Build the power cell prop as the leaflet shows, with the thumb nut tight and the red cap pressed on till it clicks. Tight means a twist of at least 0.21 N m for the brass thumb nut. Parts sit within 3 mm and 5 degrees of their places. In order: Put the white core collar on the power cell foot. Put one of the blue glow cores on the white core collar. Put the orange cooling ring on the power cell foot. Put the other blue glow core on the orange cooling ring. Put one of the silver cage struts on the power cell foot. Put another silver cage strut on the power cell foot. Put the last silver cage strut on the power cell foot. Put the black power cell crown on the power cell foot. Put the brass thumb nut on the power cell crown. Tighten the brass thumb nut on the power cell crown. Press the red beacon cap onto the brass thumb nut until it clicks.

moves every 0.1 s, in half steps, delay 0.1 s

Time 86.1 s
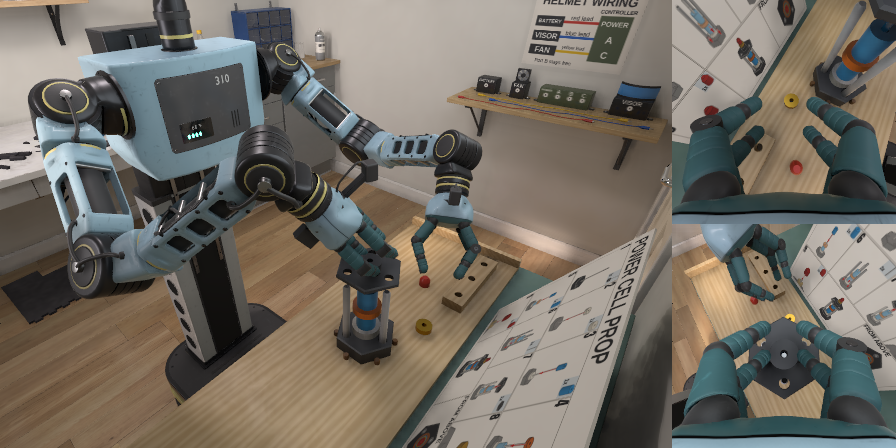C534 R513588361562575521532500405025t519479631i519520631m481523632r481477631e415589358 L545610378481572433404499526045t519531631i519470631m481469631r481531631e514590477

Rm500481494
R498500502
Rm500481493r500520494
Rm500480493
R498500502r500520493
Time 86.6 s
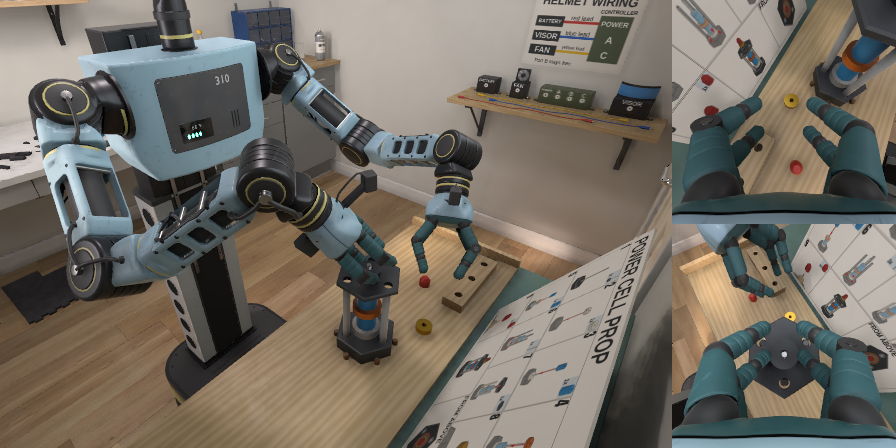C534 R513590361562575521532500405025t519479631i519520631m481523632r481477632e414590358 L545610378481572433404499526045t519531631i519470631m481469631r481531631e514590477

R498504502r500521493
R498508502
R498510502m500479492
R498510502r500521492
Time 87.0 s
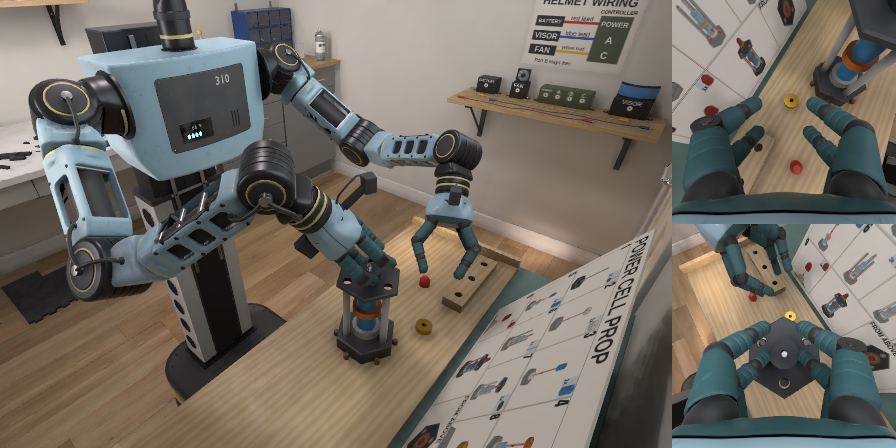C534 R513591361562575521532500405025t519479631i519520631m481523632r481477632e414590358 L545610378481572433404499526045t519531631i519470631m481469631r481531631e514590477

R498510502500498500500r500522492
R498510500m500478492
R498510500
R498510500r500523492
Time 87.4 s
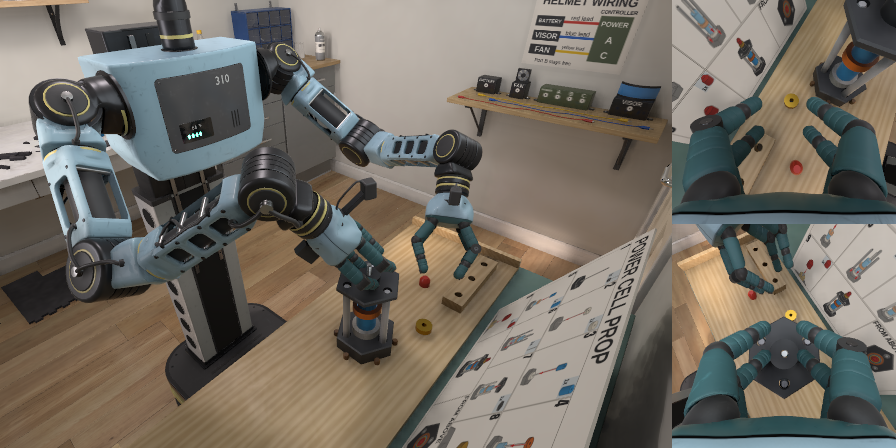C534 R513594361562575521533500405025t519479631i519520631m481523632r481477632e413591359 L545610378481572433404499526045t519531631i519470631m481469631r481531631e514590477

R498510502m500478491r500523491
R498508502m500477491
hold
Rr500524491
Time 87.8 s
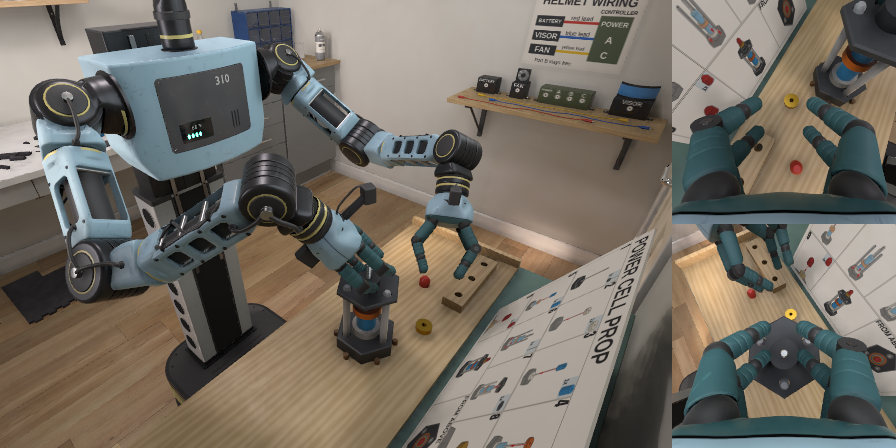C534 R513595361562575521533500405025t519479631i519520631m481523631r481477631e413592359 L545610378481572433404499526045t519531631i519470631m481469631r481531631e514590477

hold
Rm500476491
Rr500524490
Rt500491500i500510500m500486493r500515493
Rm500487493r500513493
Rt500492500m500488494r500512494
Rm500489495r500511495
